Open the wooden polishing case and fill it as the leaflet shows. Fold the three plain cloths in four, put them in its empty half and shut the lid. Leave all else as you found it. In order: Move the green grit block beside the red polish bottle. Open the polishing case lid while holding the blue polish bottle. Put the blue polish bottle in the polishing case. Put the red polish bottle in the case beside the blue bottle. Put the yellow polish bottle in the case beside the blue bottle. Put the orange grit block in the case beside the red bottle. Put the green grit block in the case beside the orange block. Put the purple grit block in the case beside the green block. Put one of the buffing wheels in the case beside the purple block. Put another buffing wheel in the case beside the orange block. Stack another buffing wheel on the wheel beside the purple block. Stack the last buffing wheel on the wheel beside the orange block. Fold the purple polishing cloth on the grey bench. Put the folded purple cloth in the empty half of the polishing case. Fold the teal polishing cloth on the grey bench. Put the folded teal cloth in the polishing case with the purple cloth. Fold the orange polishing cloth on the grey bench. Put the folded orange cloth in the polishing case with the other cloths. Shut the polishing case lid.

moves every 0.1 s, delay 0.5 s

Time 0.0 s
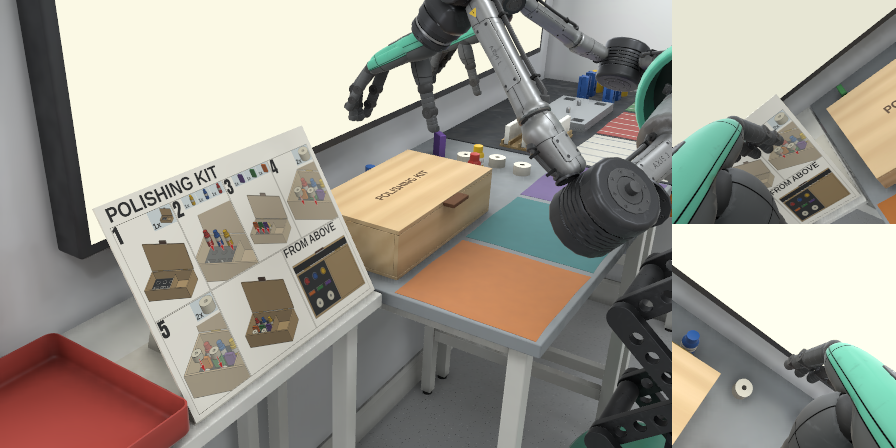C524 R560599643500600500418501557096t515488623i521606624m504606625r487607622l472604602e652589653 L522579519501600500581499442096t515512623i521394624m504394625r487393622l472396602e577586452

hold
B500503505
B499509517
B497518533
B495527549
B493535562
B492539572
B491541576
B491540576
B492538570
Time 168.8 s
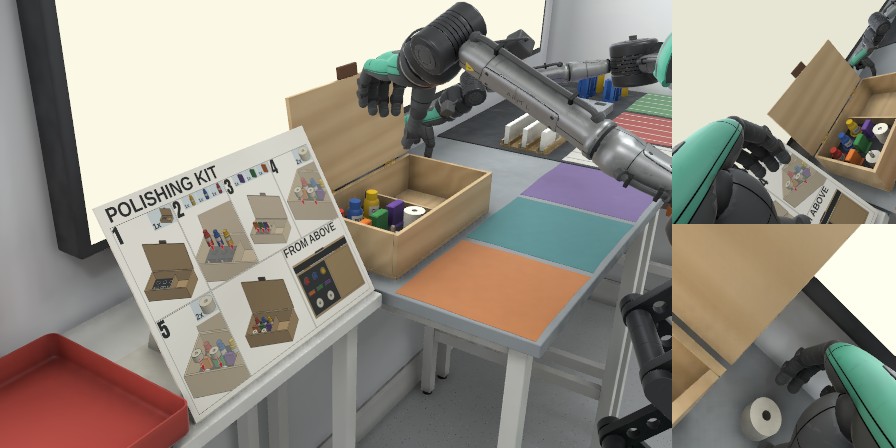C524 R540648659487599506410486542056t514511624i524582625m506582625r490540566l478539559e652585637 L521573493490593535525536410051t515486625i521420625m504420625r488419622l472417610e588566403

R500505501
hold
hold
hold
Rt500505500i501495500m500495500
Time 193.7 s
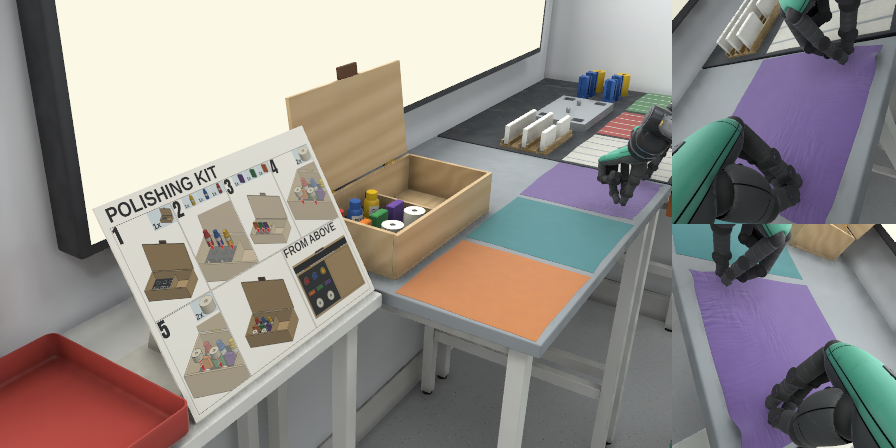C524 R673649649499600500400499493000t515539624i524554626m507554625r491540565l478540559e774604688 L647649613500600502527502404000t515461624i523450626m506447625r490460564l479461559e640584506

R493498507500509500500t500499500i500501500m500501500e492501500 L490498504499491500500t500501500i500496500m500499500
R493499508500510500500t500493500i500506500m500506500 L491498504499490500500t500506500i500493500m500494500
R492498508500510500500t500498500i500501500m500501500 L491498504500490500500t500501500i500498500m500499500
R493498508500510500500t500493500i500507500m500507500 L491498504500490500500t500506500i500493500m500493500
R493498507500509500500t500499500i500501500m500501500 L490499504500491500500t500501500i500499500m500499500e497499508
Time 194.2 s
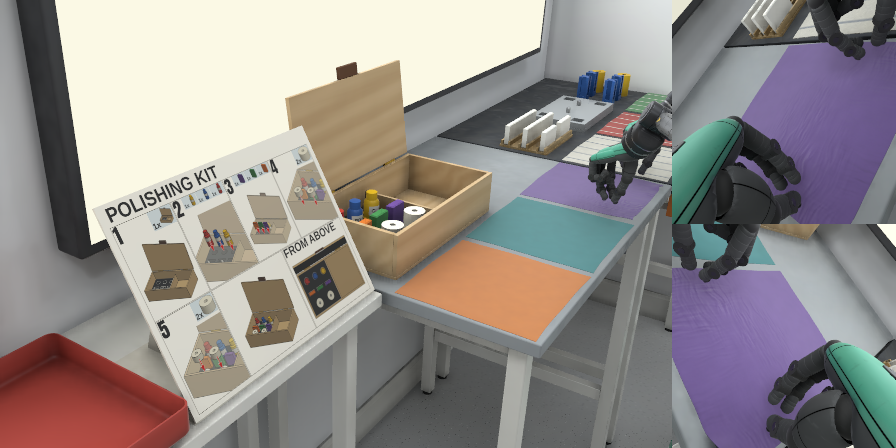C524 R669649653499600500401499510009t515535624i524559625m507559625r491540566l479539560e771606687 L642649615500600501543501410007t515465624i523443625m506442625r490460566l479461559e639585509

R493498507500509500500t500494500i500506500m500506500 L491499505500491500500t500506500i500494500m500494500
R492498507500509500500t500499500i500501500m500501500 L490499504500491500500t501501500i500499500m500499500
R492500508500508500500t500493500i500507500m500507500 L491499505500492500500t501507500i500493500m500494500
R492502507501506500500t500499500i500501500m500501500 L491501505500494500500t500501500i500499500m500499500
R491504507t500494500i500506500m500506500 L490504506t500506500i500494500m500494500
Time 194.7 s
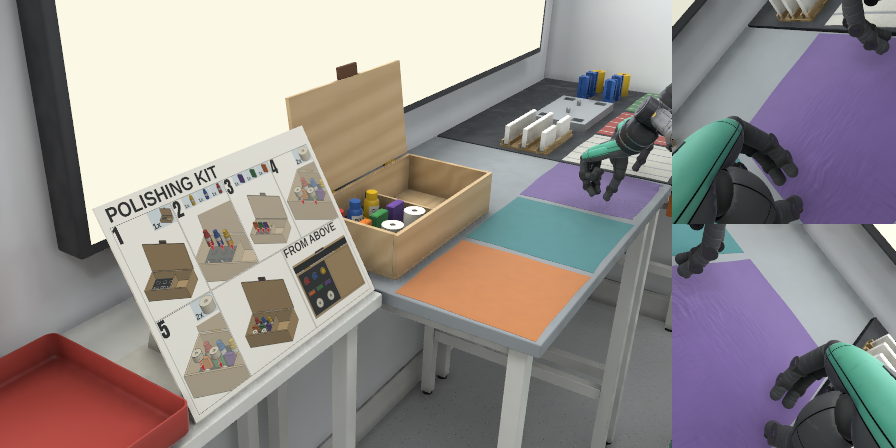C524 R666648657499600500403499525022t515528624i524565625m507565625r491540566l479539560e767607687 L638648617500600501556501417019t515470624i523436625m506436625r490460566l479461559e638586513

R491506506500501500500t500499500i500501500m500501500 L490506506t500501500i500499500m500499500
R492506506t500493500i500507500m500507500 L491506506t500507500i500494500m500494500
R494504505t500489500i500510500m500510500 L493504504t500511500i500490500m500490500
R496502503t500484500i500515500m500515500 L497502503500500501500t500516500i500485500m500485500
Rt500483500i500516500m500516500 Lt500518500i500483500m500482500
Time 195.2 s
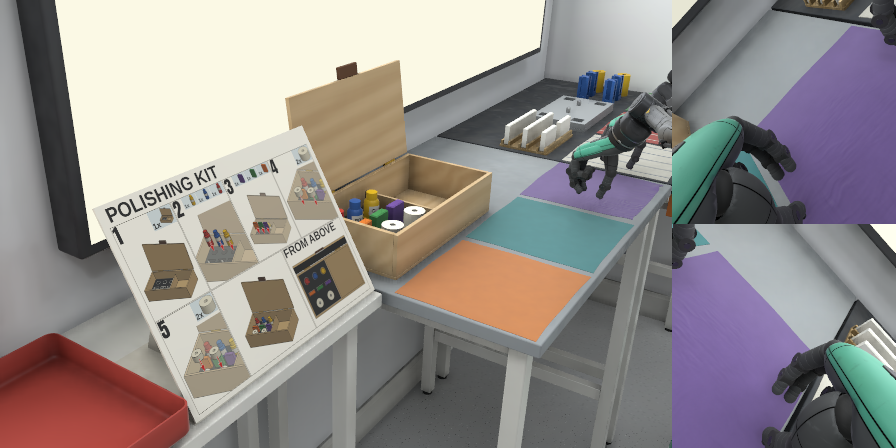C524 R662648660500600500407499537032t515524624i524570625m507570625r491540566l479539560e763609685 L633648619500600501566500425029t515475624i523431625m506431625r490460566l479461559e637587517

hold
Li500493500
hold
L500500500
R500502500 L500502500
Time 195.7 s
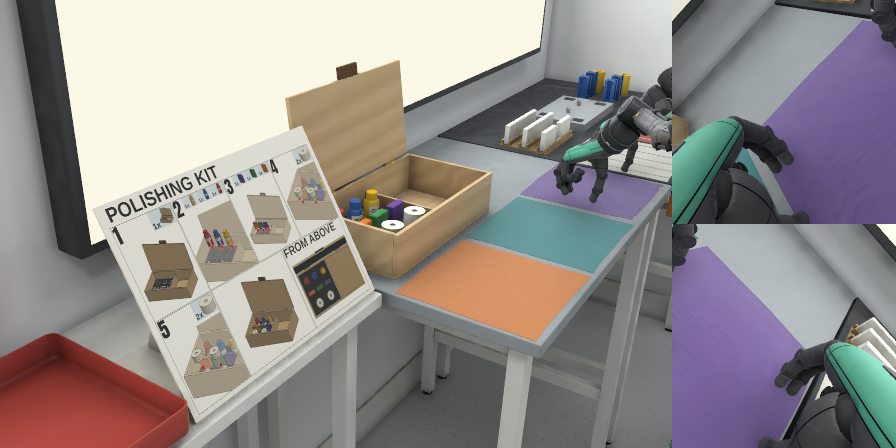C524 R658650663500600500407500538059t515510625i524584625m507584625r491540566l479539560e761610685 L630650622500600500566501425056t515489625i524417626m507417625r490460566l479461559e637588519

R500504501 L500504500
R500506501 L500506501
R500506501 L500506501
R500505501 L500505501
R500504500 L499504500
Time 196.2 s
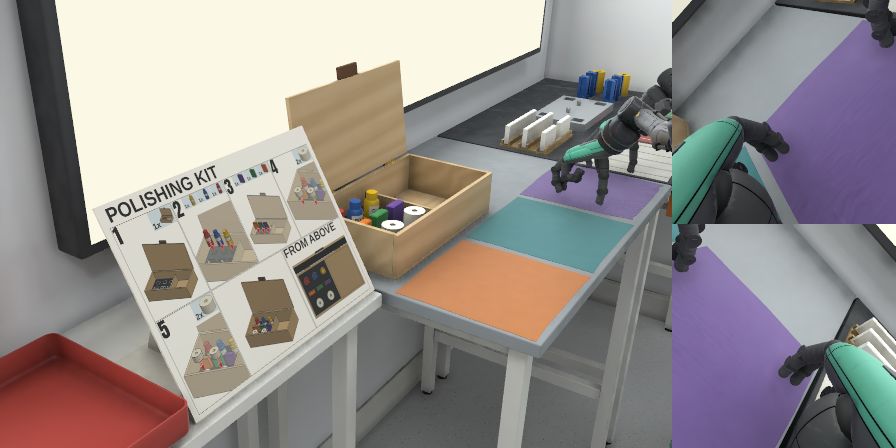C524 R658651663500600500407499538077t515501624i524592625m507592625r491540566l479539560e761610685 L630651622499600500566501425077t515499624i524408626m507407625r490460566l479461559e637588519

R500503500 L499503500
R500503500 L500503500
R500502500 L500502500
hold
R500501500
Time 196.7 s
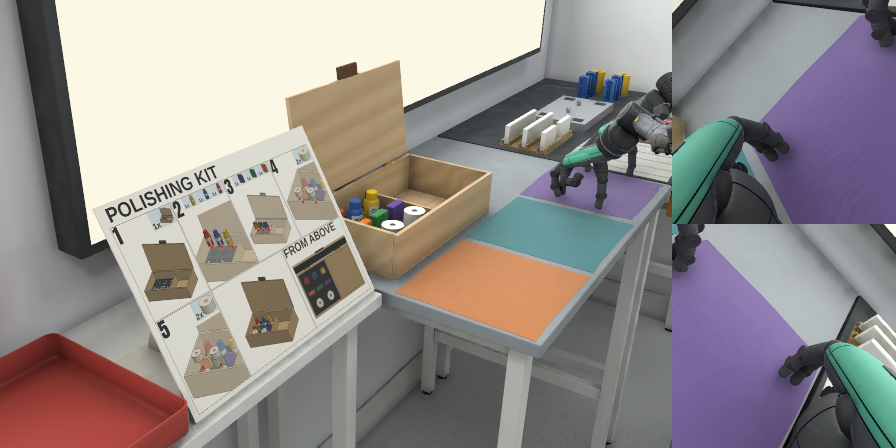C524 R658653663500600500407499538077t515501624i524592625m507592625r491540566l479539560e762611684 L630653622500600500566501425077t515499624i524408626m507407625r490460566l479461559e637589519

hold
Rt501501500 L500501500
hold
Rm499500500
L500502500
R500502500t501502500i500498500m499498500 Lt501498500m500502500
Rt500505500m500498500 Lt500496500
Rt501511501i499495501m500495500r499501498l500500498 Lt501489501i500504501m500505500r500499498l500500499
Rt501515501i499493501m500493500r500500497l500500497 Lt501482500i500508500m500509499r500500497l501500497
Rt501514500m500493500l501500497 Lt501481500i500509500m500509499
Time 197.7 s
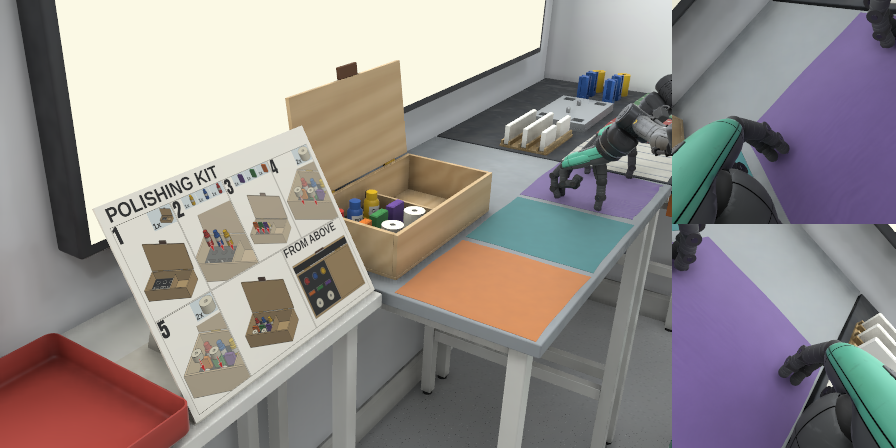C524 R658654663500600500407499537076t515501624i524592625m506592625r491540566l479539560e762611684 L629654622499600501566501425077t515499624i524408626m506408625r490460566l479461559e637590520

Rt501513500i500494500m500494500r500500497l501500497 Lt501481498i499509499m500509499r500500497
Rt500494499i501503499m500503500r500500502l500500502 Lt500509500i500497500m500496501r500500502l500500502
Rt500490499 Lt500515500i500495500r499499503
Rt500488499r500500502 Lt500520500i501493500
Rt500491500r500500502 Lt500516499i500498500r500500502l500500501
Rt500493500l500500501 L501503499m500498500r500500501l500500501
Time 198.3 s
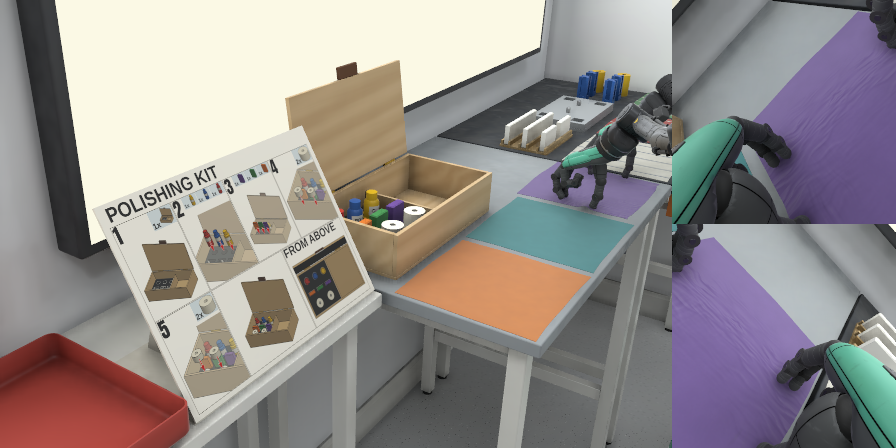C524 R659654663500600500407500537056t515513625i523584626m506584625r491540562l479539556e761611684 L630654622500600500566500425050t515482624i523417626m507418624r491460563l479461557e637590520

Lt501508499m500497500
R500500500 L500500500
Lt502504499m500496500
Rt500499500m501502501 Lt502502500
Rt500503500 Lt500495501m499498501
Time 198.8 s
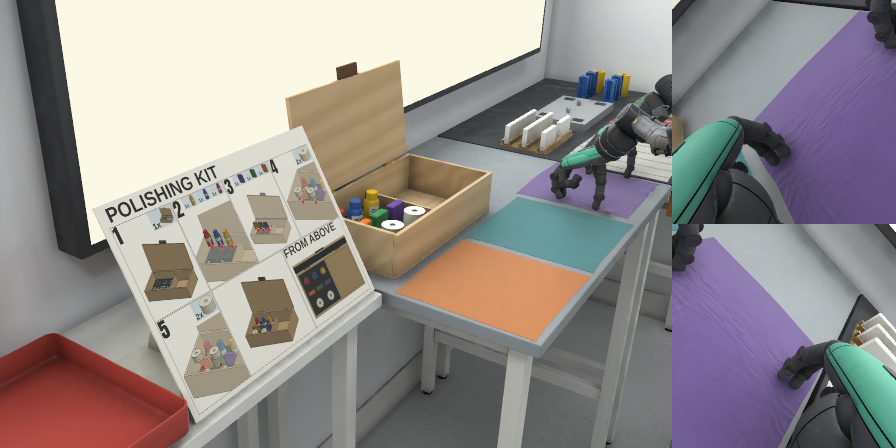C524 R658654663500600500407500538070t515503624i524588625m506588625r490540566l479539559e761611684 L629654622499600501566501425071t514499624i523412626m507414625r490460566l479461560e637590520

Rt500504500 Lt499493501
hold
Rm500501500
Lt500498500
hold
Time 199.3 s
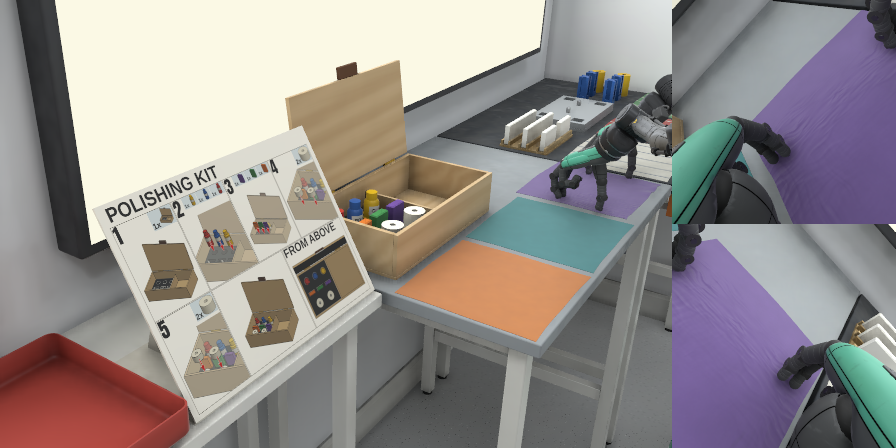C524 R658654663499600500407499538072t515501624i524588625m507589625r490540566l479539560e762611684 L629654622499600501566501425076t516502624i523412626m506411625r490460566l479461560e637590520

R500500500t500499500i500502500m499502500 L500500500t500502500i500497500m501497500
R500498500 L500498500t500503500
R499497500i500502500m499503500 L499497501m501496499
R498496501 L498496502
R498496501499500499500t500497500i500503500m500502500 L497497503t500502500i500498500
R497498502 L495498505499500499500
R496500502t500496500i500504500m501502500 L495499506t500502500i500497499
R496501502500500499500 L495500506499500499500
